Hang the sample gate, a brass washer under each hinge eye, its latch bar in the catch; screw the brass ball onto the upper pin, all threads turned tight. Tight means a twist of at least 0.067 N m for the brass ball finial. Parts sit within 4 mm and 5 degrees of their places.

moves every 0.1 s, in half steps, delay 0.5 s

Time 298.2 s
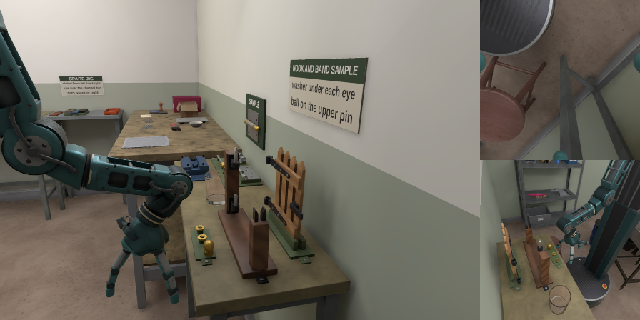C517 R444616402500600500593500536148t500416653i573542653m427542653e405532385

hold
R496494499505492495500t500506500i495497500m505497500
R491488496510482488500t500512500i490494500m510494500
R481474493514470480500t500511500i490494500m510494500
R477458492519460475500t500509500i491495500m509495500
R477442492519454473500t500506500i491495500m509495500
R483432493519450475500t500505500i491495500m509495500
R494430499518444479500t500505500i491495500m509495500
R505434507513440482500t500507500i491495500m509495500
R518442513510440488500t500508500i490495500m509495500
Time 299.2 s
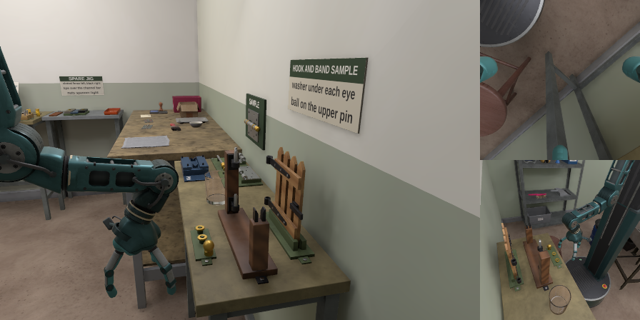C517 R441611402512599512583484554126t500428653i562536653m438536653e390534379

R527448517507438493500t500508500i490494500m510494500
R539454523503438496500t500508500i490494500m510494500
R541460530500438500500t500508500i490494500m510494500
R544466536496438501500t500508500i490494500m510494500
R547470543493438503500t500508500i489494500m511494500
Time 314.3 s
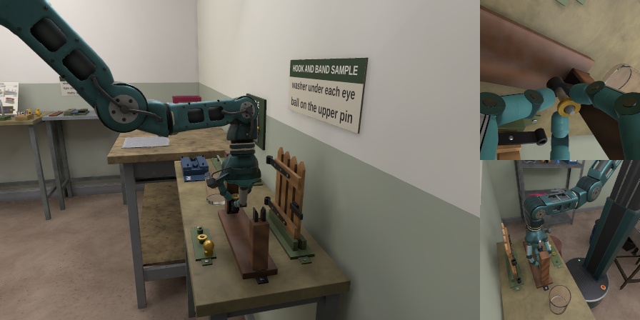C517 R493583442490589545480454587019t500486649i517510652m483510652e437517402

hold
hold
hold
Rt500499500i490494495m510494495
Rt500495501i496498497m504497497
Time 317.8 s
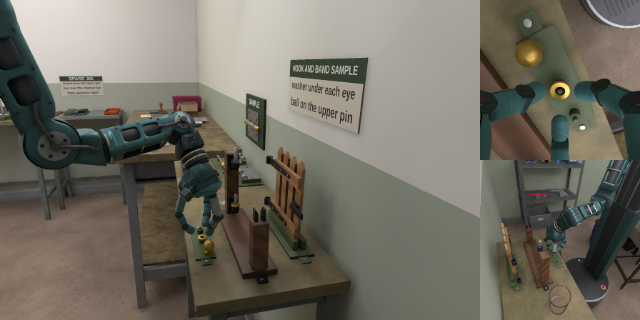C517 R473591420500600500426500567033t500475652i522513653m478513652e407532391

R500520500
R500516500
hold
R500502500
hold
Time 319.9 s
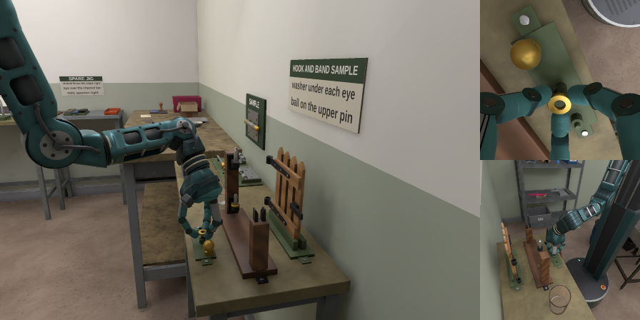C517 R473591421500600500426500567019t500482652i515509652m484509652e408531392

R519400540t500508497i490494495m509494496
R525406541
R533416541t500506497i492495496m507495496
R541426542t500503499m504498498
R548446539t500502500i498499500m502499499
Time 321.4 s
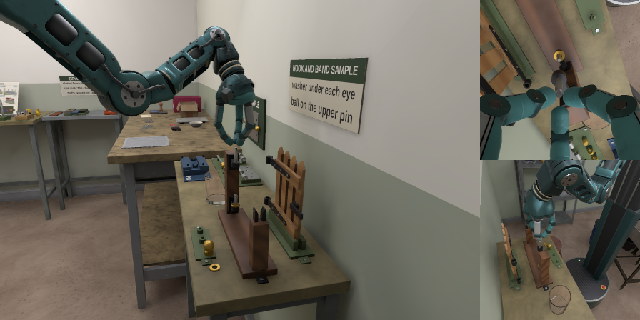C517 R493543445499600500427500568008t500487652i510506651m489506651e435511417

Rt500450499i548527498m456525499
Rt500466496i531518497m468519496
Rt500480495i522513494m478513494
Rt500491497
Rt500493498m493504497
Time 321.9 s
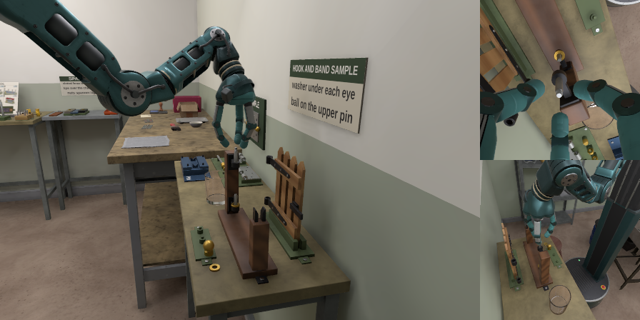C517 R493543445499600500427500568066t500456659i535520658m465520659e435511417

Rt500498499
Rt500498499
R500502498t500507500i497498500m502499500
R502510488500504500500t500514500i492496500m507496500
R506520477500508500500t500512500i490494500m510494500
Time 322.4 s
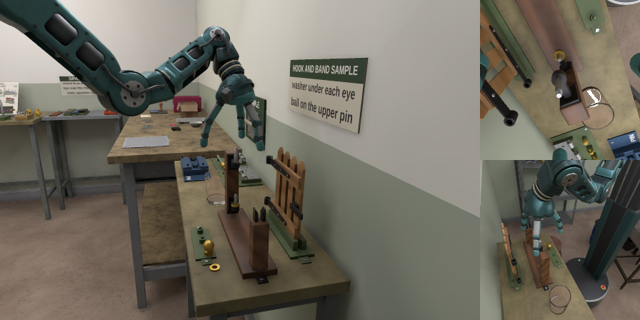C517 R493543445499600500427500568148t500418653i572541653m428541653e435511417

R508530467500510500500t500508500i490494500m509495500
R509536461500512500500t500504500i491495500m509495500
R507540459500514500500t500504500i490494500m509495500
R506542456500514500500t500504500i490494500m509495500
R502542456500512498500t500506500i490494500m509495500
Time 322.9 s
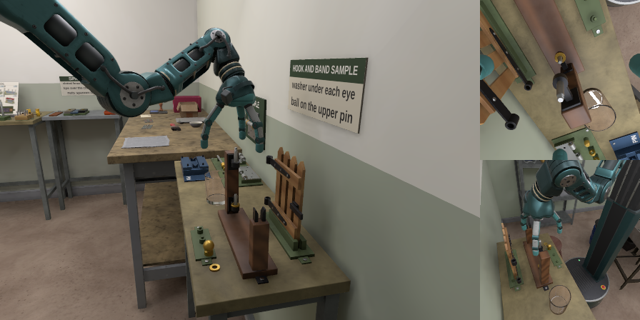C517 R493544443500600500428500569136t500426653i567539653m432539653e434512416

R498542457500510498500t500507500i490494500m509495500
R495542460500508498500t500508500i490494500m510494500
R491544462500506500500t500508499i490494499m510494499
R484544463498506500500t500508499i490494494m510494498
R480544462498504498500t500508500i490494490m510494493
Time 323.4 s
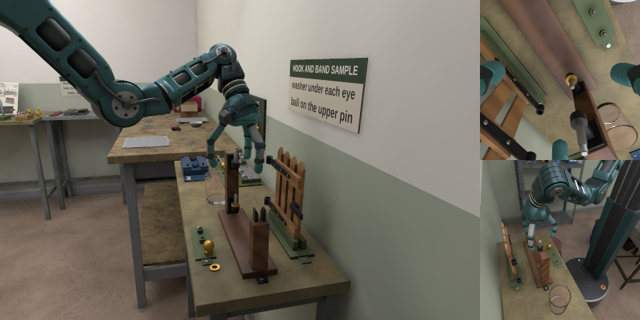C517 R495554433500600500437499577109t500434653i552530653m446531653e433516410

R478544464498502498500t500508500i489494485m510494489
R476544465498500498500t500511496i490494489m511494486
R478542466t500512492i490494494m510494490
R478542464t500511489i497498498m510494495
R480544464t500512487i496498499m503498498
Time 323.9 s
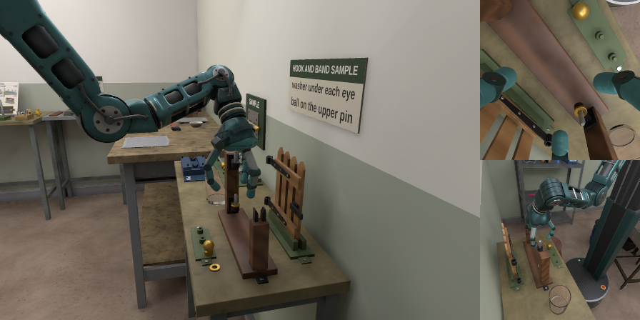C517 R492567421501600500442501582074t500447652i535520648m462522650e426523401

R482544464498498500500t500511491i497498499m504498499
R485542461t500509496
R485544459500498500500t500506499
R487544459502496502500t500495503i498499499m502499499
R491542460502496502500t500496501i495497498m505497498
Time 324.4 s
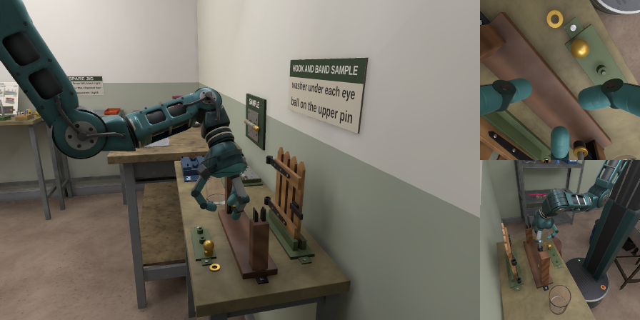C517 R486579411502600499442502582043t500465641i524514637m477513637e418528394

R492536464t500499499i500500501m500500501
R493530472500498500500t500504498i501500501m499500501
R494522479t500506498i499500500m501500500
R496512487500498500500i502501500m499501500
R499506494
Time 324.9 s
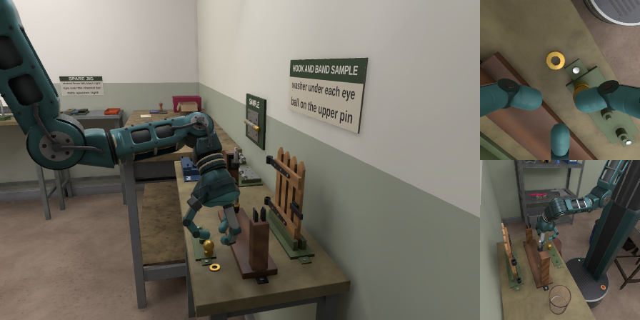C517 R483590401501600499440501580034t500471638i520512636m479512636e412531389

Rt500501500
hold
hold
R500506500
R500514502
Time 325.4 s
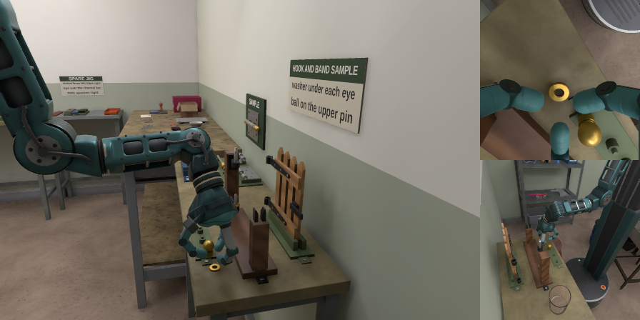C517 R481596395500600500439500579031t500475636i520512636m480512636e409532386

R500520502
R502522500
R502520500
R502518500502500500500
R500514500
R500510500
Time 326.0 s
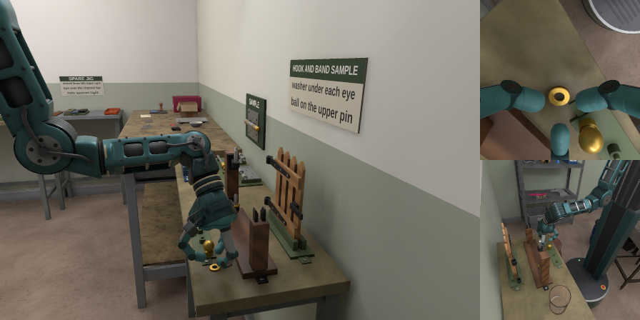C517 R481598396500600500439500579032t500476636i521512636m479512636e409532386

hold
hold
Rt500503500i498499500m502499500
Rt500505500i496498500m504498500
hold
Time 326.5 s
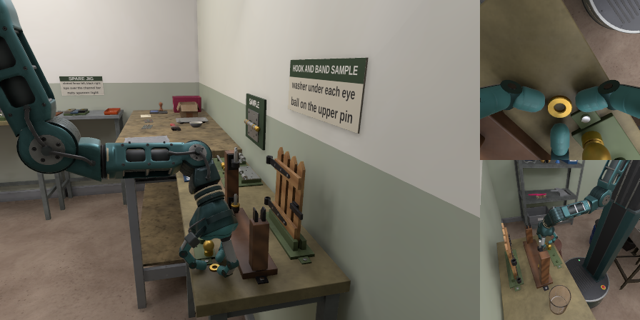C517 R481603396500600501439499579032t500476636i521512636m479512636e410531386

Rt500504500i496498500m504498500
Rt500503500i496498500m504498500
Rt500503500i496498500m504498500
Rt500503500i496498500m504498500
Rt500504500i496498500m504498500
Rt500500499i498499498m502499498
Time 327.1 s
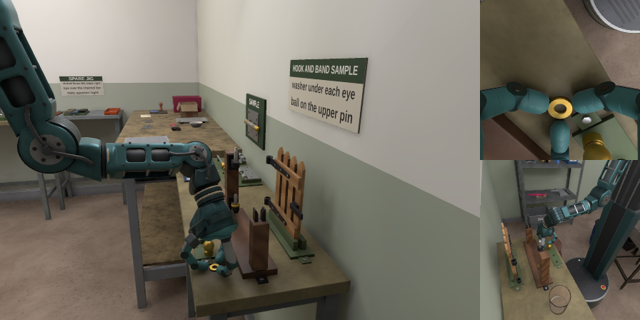C517 R482603396500600500439500579023t500481636i518510636m483510636e411531386

Rt500502497i495497496m505497496
hold
Ri496498497m504498497
hold
hold
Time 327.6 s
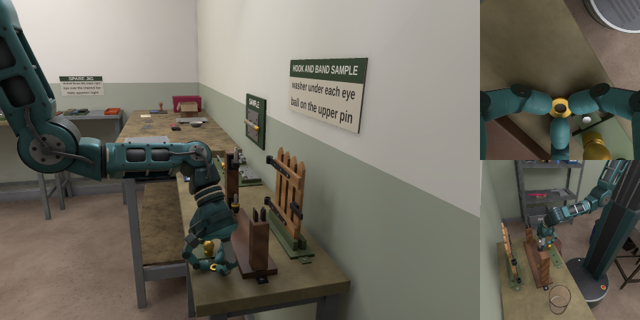C517 R482603396500600501439500579018t500483637i515509637m485509637e411531386

R500498500
R500494500
R500490500
R500488500
R500486500
R500486500
R500486500
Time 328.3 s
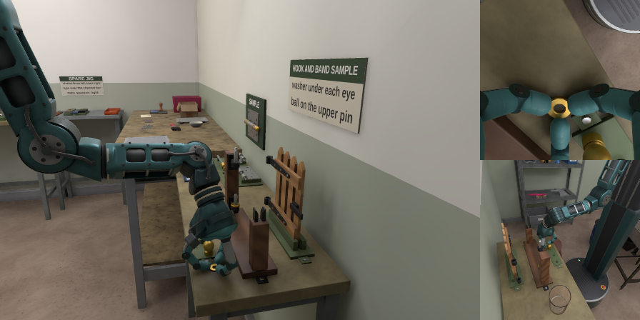C517 R482603396500600500439500579017t500482636i515508636m485508636e411531386

R500486500
R500488500
R500492500
hold
hold
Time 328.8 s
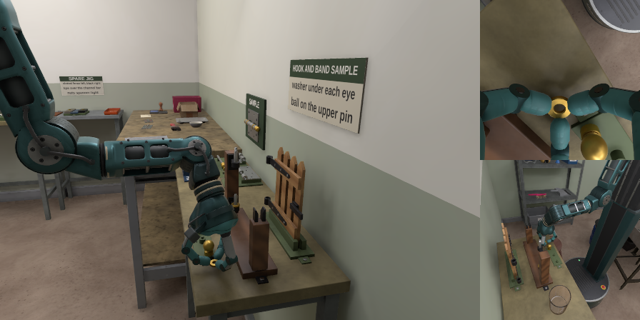C517 R482600396500600501439500579017t500482636i515508636m485508636e410532386

hold
R502480513500498498500
R505460527503496496500
R505444540503496496500
R506434546503496496500
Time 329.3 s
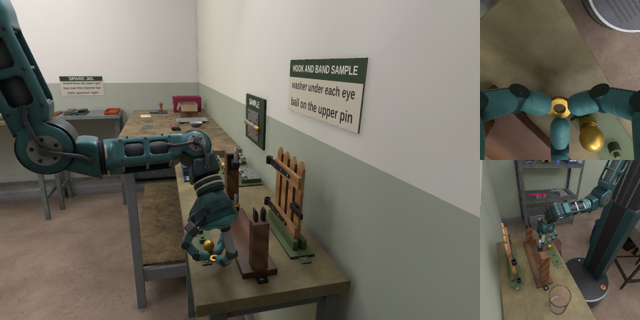C517 R482598396500600500439500579017t500482636i515508636m485508636e410532386

R507426550503494496500
R507424552503494496500
R509424552503494496500
R511424555502494498500
R511426555502494498500
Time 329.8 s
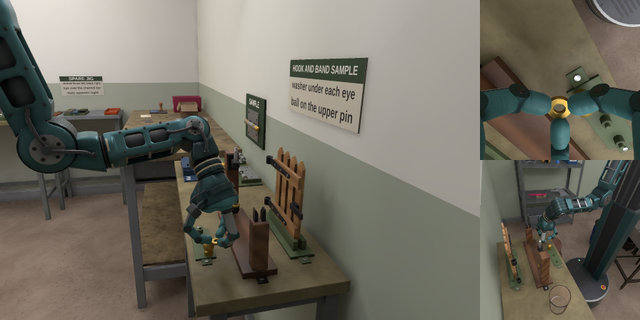C517 R483586403503600502436500577017t500482636i515508636m485508636e410531388

R510428557502494498500t500502499i497497498m503497497
R512428557500494500500i497497498m503497497
R516428560500496502500i497497498m503497498
R519434564497496506500i497497498m503497498
R523442567497496508500i497497498m503497498
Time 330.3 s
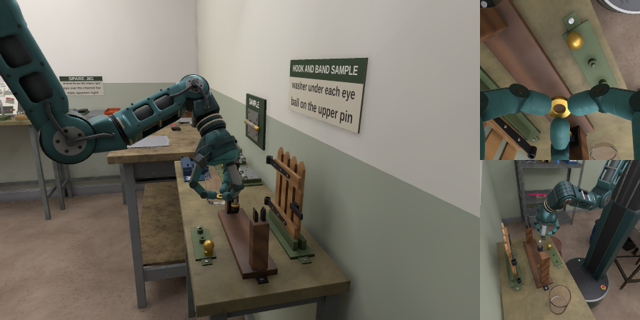C517 R485568416506600504432501574017t500482636i515508636m485508636e415529393

R523458565497496508500i497497498m503496498
R520476558495496505500i497497498m503496498
R514490545495496503500i497497497m503496497
R509496530i497497497m503496497
R505498515500500502500i497497497m503496497
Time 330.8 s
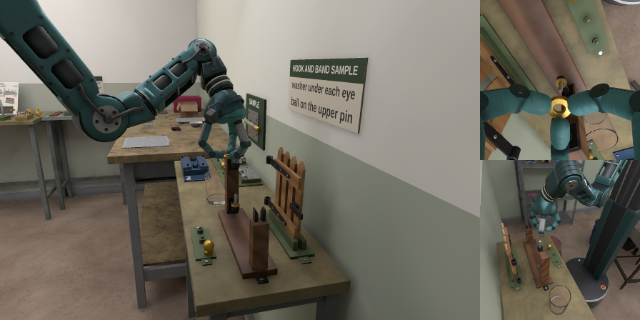C517 R489548435503600503429500570017t500482636i515508636m485508636e429519408

Rt500503499i497497498m503496498
R500500498i497497498m503496498
Ri497497498m503496497
Rt500503498i497497498m503496497
R500506500500502498500i497497498m503496497
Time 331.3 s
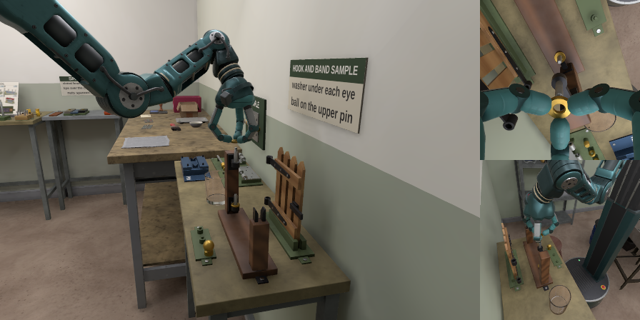C517 R493544445500600500427500569017t500482636i515508636m486508636e434512417

R500512500500504498500i497497498m503496497
R500516500500508500500i497497498m503496497
R500518500500512500500i497497498m503496497
R500518500500514500500i497497498m503496497
R500518500500514500500i497497498m503496497
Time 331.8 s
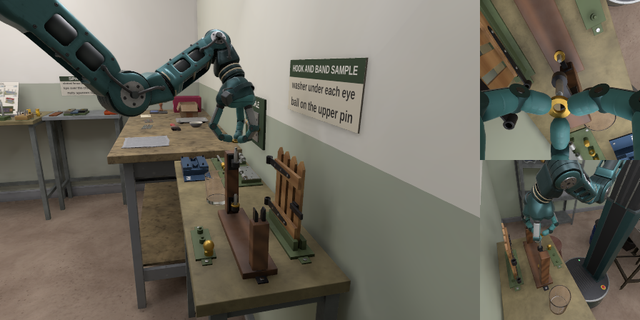C517 R493544445500600500428500569017t500482637i515508636m486508636e434512417

R500518500500514500500i498497498m503496498
R500518500500516500500i498497498m503496498
R500518500500518500500i497497498m503496498
R500522498500518500500i497497498m503496497
R500522498500516500500t500502499i499497499m502497498
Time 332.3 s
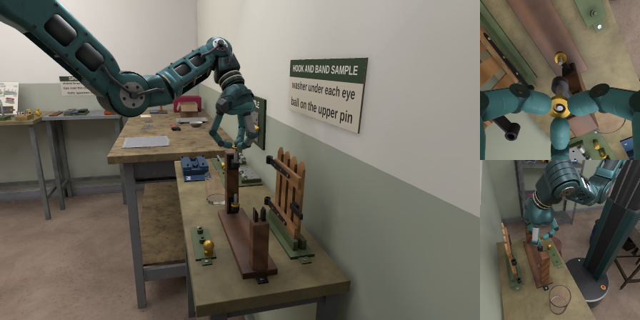C517 R493550445500600500436500576017t500482637i515508636m486508636e434512417

R500520498500516500500i499497499m502497498
R500516500500514500500i499497499m502497498
R500512500500510500500i499497499m502497498
Ri499497499m502497498
R500502500500502500500i499497499m502497498
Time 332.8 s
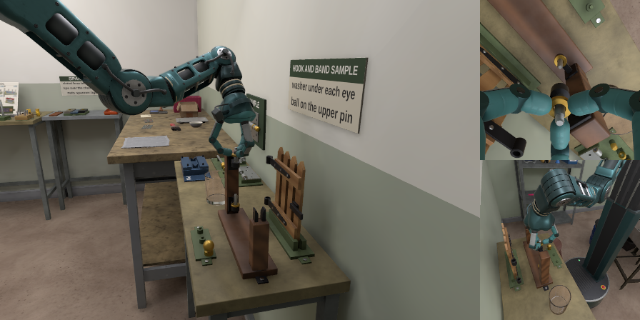C517 R493555445500600500448500585017t500483636i515509636m485508636e435511418

Ri499497499m502497498
Ri499497499m502497498
Rt500501499i499498499m501498499
Ri500499500m500499500
Rt500499500i501500500m499500500
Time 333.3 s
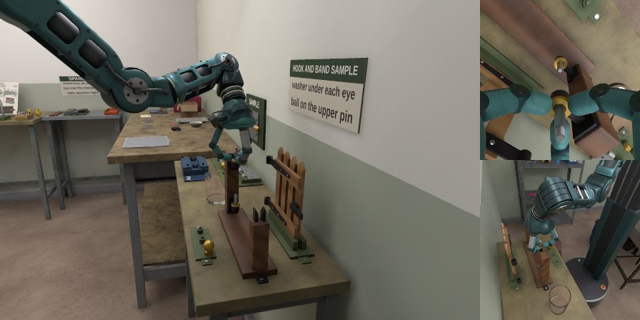C517 R493558445500600500455500589017t500483636i515509636m485508636e436510418

Rt500498500i501501500m499501500
Rt500497500i502501500m498501500
Rt500494500i506503500m494503500
hold
hold
hold
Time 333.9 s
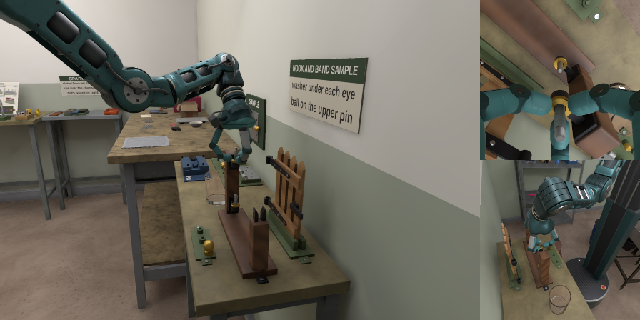C517 R493558445500600500455500589018t500483636i515509636m485509636e436510418

hold
R500498500
R500490500
R504482501
R508474503
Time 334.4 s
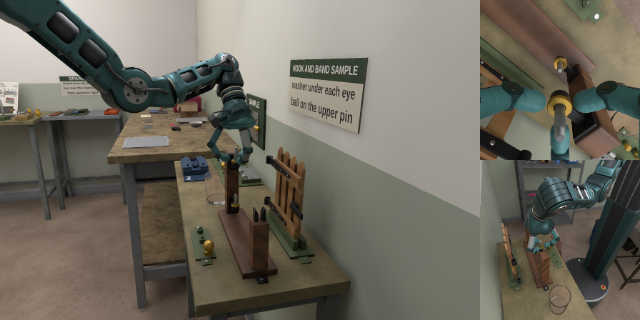C517 R493558445500600500455500589031t500476636i521512636m479512636e436510418

R509470506
R511468506500496500500
R512468502500492500500
R509466496502486498500
R504468491502482498500
R500472486500476500500
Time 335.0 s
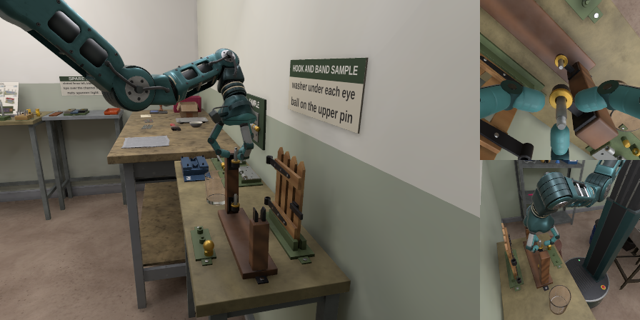C517 R494553446500600500455500589031t500476636i521512636m479512636e437508419

R502476486498474502500
R506484489498476502500
R507492493500482500500
R505496497500490500500
hold
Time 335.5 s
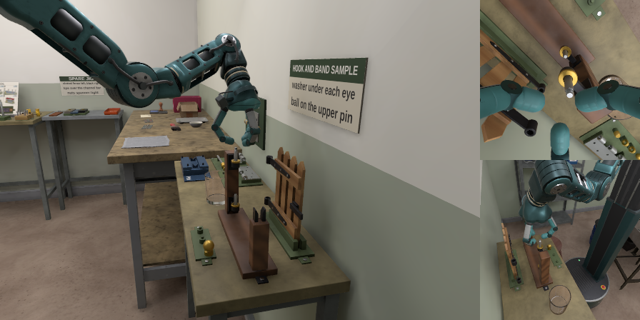C517 R496546445501600501447500585031t500476636i521512636m479512636e438508419

hold
hold
Rt500498502i502501502m498501502
Rt500485511i513507511m487508511
Rt500466518i532518518m468518518
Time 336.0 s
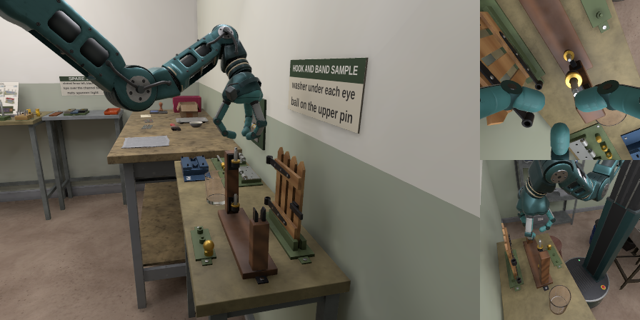C517 R497542443500600500432500573031t500476636i521512636m479512636e438509417

Rt500452514i545526514m455526514
Rt500459506i540523505m460523505
Rt500471499
hold
hold
hold
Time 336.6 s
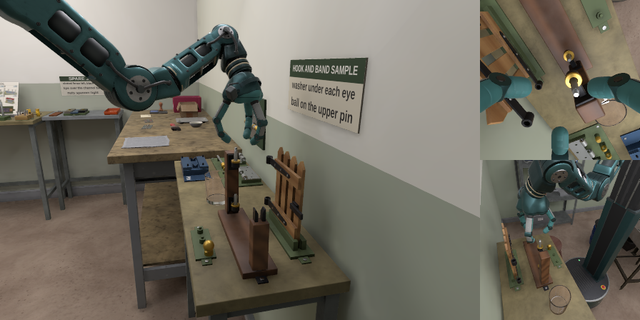C517 R497541443500600500432500573077t500453651i540523652m460523652e438509417

R507502497t500510500i496497500m504497500
R515502497t500513500i491495500m509495500
R523502494i490494500m510494500
R528502493500500498500t500508499i491495499m509495499
R532504492i491495499m509495499
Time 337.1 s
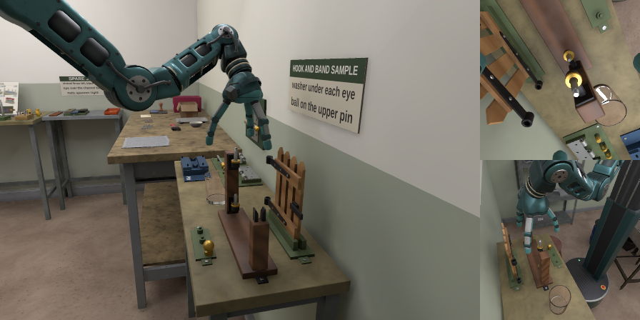C517 R497541443500600500432500573148t500415653i572542653m427542653e438509417

R532502492t500505500i491495500m509495500
R532502492t500505500i489494500m510494500
R532502492t500507500i489494500m511494500
R534504494500500498500t500508500i490494500m510494500
R532504493t500508500i490494500m510494500
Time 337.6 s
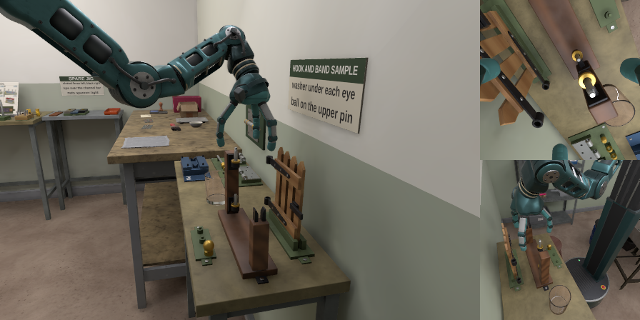C517 R503542441501600500432500573120t500431652i559534652m441534652e441506417

R532502492t500508500i489494500m511494500
R532502492t500508500i490494500m510494500
R534502492500500498500t500508500i490494500m510494500
R532504492t500509500i490494500m510494500
R532502493t500512500i496497500m505497500
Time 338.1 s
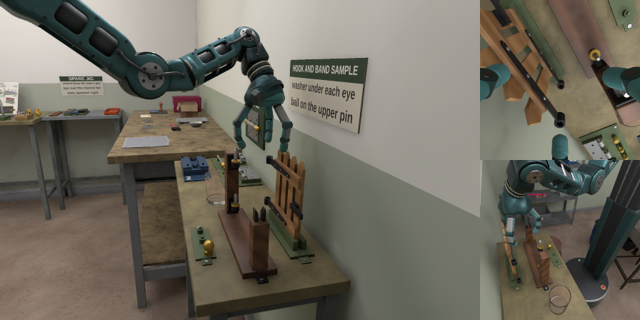C517 R511543440501600500432501573094t500440653i546526652m454527652e445503416

R529502495t500512500i496497500m504497500
R523502494500500498500t500512500i497498500m503498500
R517502495t500501499
R511500498t500504499i492495498m508495498
Rt500504500i499500500m501499500
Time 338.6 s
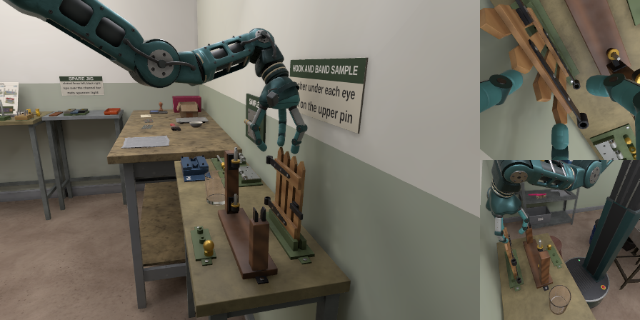C517 R520544437502600500432501573063t500453653i531518652m469518652e451497416

R500500500t500503500i498499499m502499499
Rt500506499i495497498m505497498
R500502500t500502501i502501501m498501501
R500512500t500502500i499499500m501499500
R500524500i505503502m496503502
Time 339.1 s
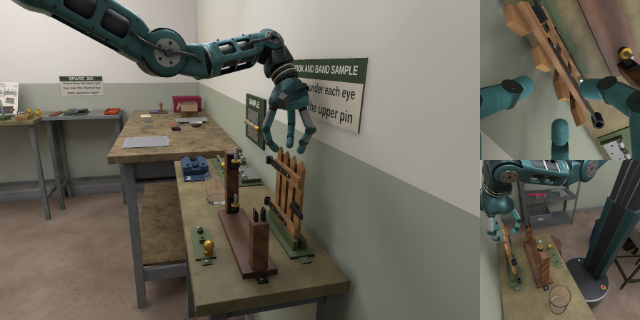C517 R525544436502600500432501573046t500464652i525514652m475515652e455492416

R498538500i503502501
R500546500
R500546500
R500540500t500502501i497498500m503498500
R498528500t500507501i492495500m508495500
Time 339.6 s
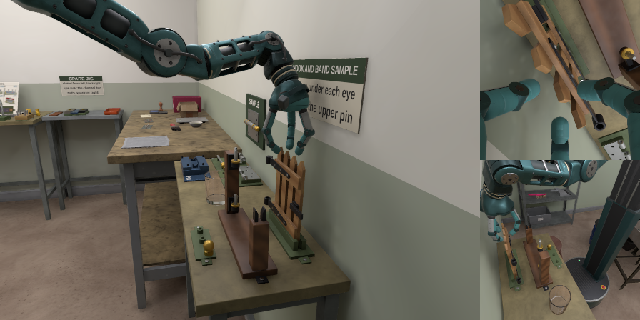C517 R525546436503600500432501573041t500469652i524514652m476514652e455492416

R498518500t500511501i489494500m511494500
Rt500513500i489494500m511494500
Rt500505499i497498499m503498499
Rt500505497i492495495m508495495
R498500500t500513492i480488487m520488487
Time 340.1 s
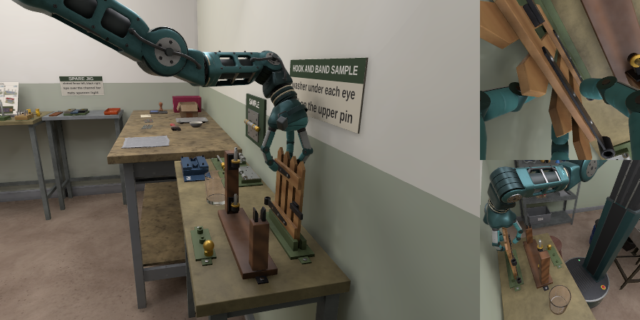C517 R525557436502600500432501573043t500470652i526515653m475515653e455491416

Rt500522487i470483478m530483478
Ri470483478
Rt500517490i472484481m524486483
R500496500t500511494i478487486m517490489
hold
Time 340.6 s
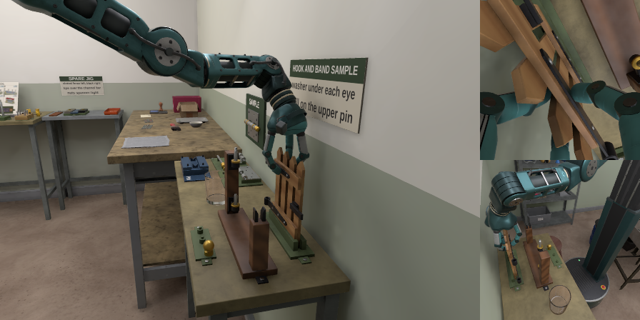C517 R525559436502600500432501573021t500482651i518510652m484510652e455492416

hold
R500498500m518491489
hold
hold
Rm518491489
Rm518491490
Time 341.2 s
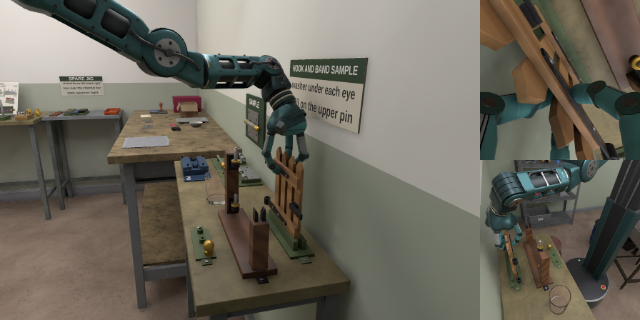C517 R524559436502600500432501573019t500484650i518510652m486508651e455492416

R500496500i477486486m518491490
Rm518492489
Ri477486486m518492489
R498496500m518492489
Rm518492489
R500496500m518492489
R500490500m518492489
R500484500i477486485m518492489
R500476500i477486485m518492489
R500468500i476485484m520492489
R498458500t501515492i473483481m523490486
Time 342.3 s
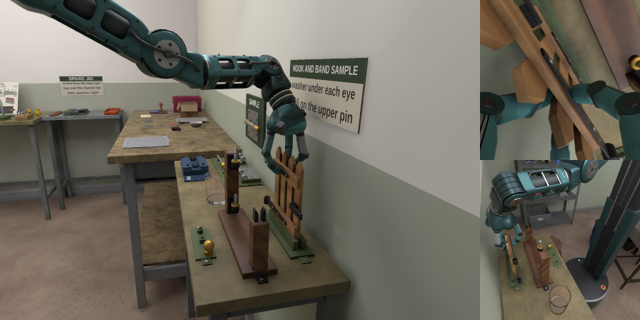C517 R524559436502600500432501574019t500484650i518510652m485508651e454492416

R498454500t501517490i470482478m525488483
R500454500t501518489i469481477m527488482
R498456498500500500500t501518489i469481476m527488482
R498462498t501518490i469481477m526488483
R498472500t501517490i469481476m526489482
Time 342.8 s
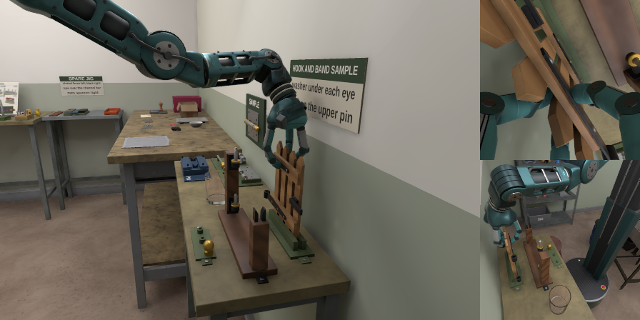C517 R524555436502600501432501573019t500484650i518510652m485508651e454493416

R500482500i469481477m526489483
Ri469481477m526489483
Rt501517490i469481476m526489483
Rt501517490i469481476m526489483
Rt501517490i469481476m526489483
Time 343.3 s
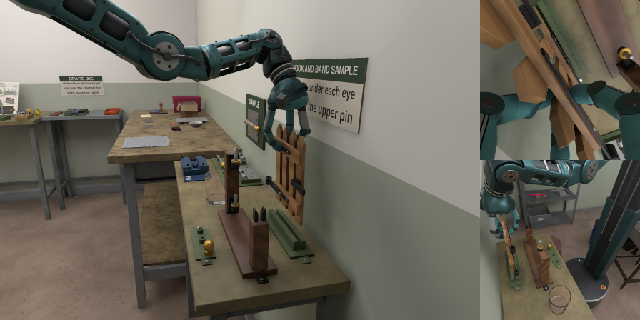C517 R524544436503600501432501574018t500484650i518510652m486508650e454493416

Rt501517490i469481476m526489483
R492498497t501517490i469481476m526490483
R482498489498500500500t501517490i469481476m526490483
R469498478498500502500t501517490i469481476m526490483
R460498473498500502500t501517491i469481476m526490484
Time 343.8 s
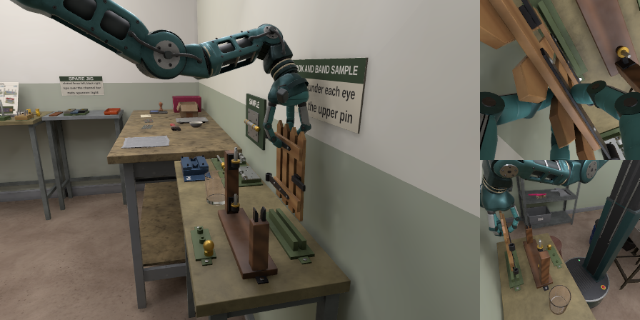C517 R524542436502600501432501574018t500484650i518510652m486508650e454493416

R453500467495502503500t501517491i469481476m526490484
R451500467t501517491i469481476m526490484
R453500469t501517491i469480476m526490484
R454500472498500502500t501517490i469481476m526491484
R459500478495500503500t501517490i469480476m525491484
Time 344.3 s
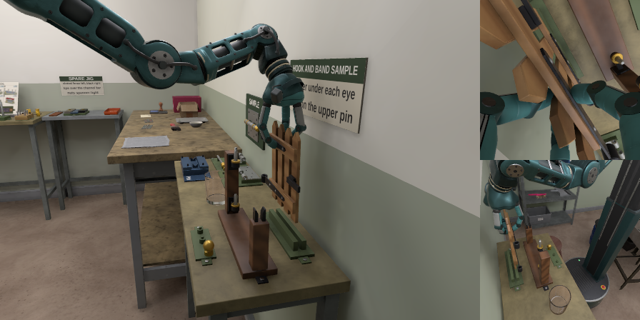C517 R520542433502600500432501573018t500484650i518510651m486508650e452497414

R464498485t501517490i469480475m525491484
R471498491t501517490i469480475m525491484
R479498494t501517490i469480475m525491484
R487500496t501517491i469481476m525491485
Rt501516491i469480476m525491485
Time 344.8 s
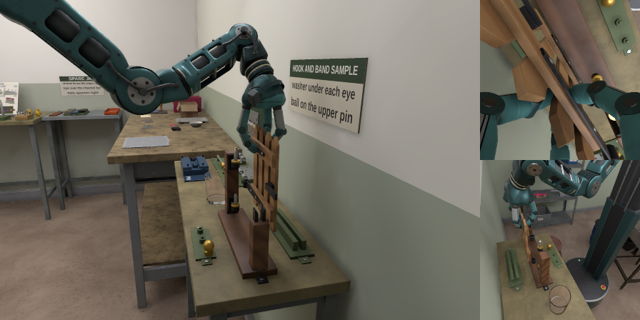C517 R507542425500600497433502574018t500484650i518510651m486508650e442511408

Rt501516491i469480476m525491485
R500496500t501516491i469480476m525492485
Rt501516491i469480476m525492485
Rt501516491i469480475m525492485
R498500500t501516491i469480475m525492485
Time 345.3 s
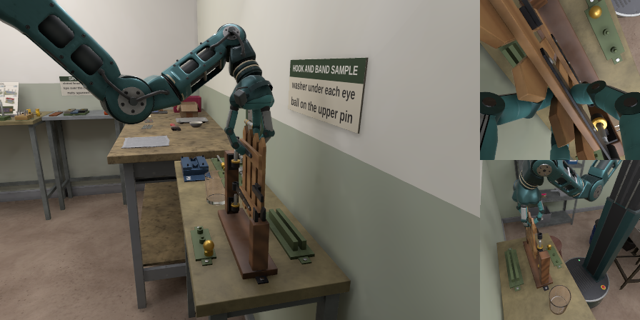C517 R502543423500600497433502574018t500484650i518510651m486508650e439514407

R498502500t501516491i469480475m525492485
R500506500t501516491i469480475m525492485
R500508500t501516491i469480475m525492485
R498510500498502500500t501516491i469480475m525492486
R498512500t501516491i469480475m525493486
R498512500t501516491i469480475m525493486
R500512500t501516491i469480475m525493486
